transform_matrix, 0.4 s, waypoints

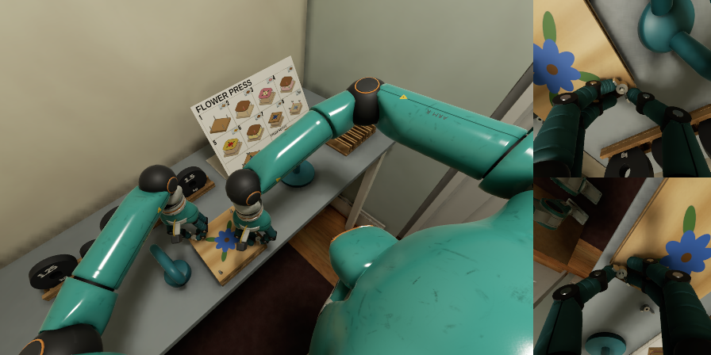R 373 83 870, 0 0 -100, 72 69 0, 13, tips 0 -16 146, 12 14 147, -12 14 146. L 491 220 869, 0 1 -100, 45 89 0, 13, tips 0 15 146, 12 -15 146, -12 -14 147. Base. Camera 99 184 1483, 55 -30 -78, -56 -83 -7
right matrix: -0.693 0.721 -0.001 0.373 0.721 0.693 -0.004 0.083 -0.002 -0.003 -1.000 0.870; gripper: 0.013; thumb: 0.000 -0.016 0.146; index: 0.012 0.014 0.147; middle: -0.012 0.014 0.146
left matrix: -0.893 0.450 -0.001 0.491 0.450 0.893 0.006 0.220 0.004 0.005 -1.000 0.869; gripper: 0.013; thumb: 0.000 0.015 0.146; index: 0.012 -0.015 0.146; middle: -0.012 -0.014 0.147
base: 0.000 0.000 0.000

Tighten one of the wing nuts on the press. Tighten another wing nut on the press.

right matrix: 0.171 0.985 0.004 0.378 0.985 -0.171 -0.001 0.084 0.000 0.004 -1.000 0.869; gripper: 0.012; index: 0.012 0.014 0.146; middle: -0.012 0.014 0.147
left matrix: -0.166 0.986 0.004 0.488 0.986 0.166 0.006 0.217 0.005 0.005 -1.000 0.868; gripper: 0.012; thumb: 0.000 0.015 0.145; index: 0.012 -0.014 0.146; middle: -0.012 -0.014 0.146
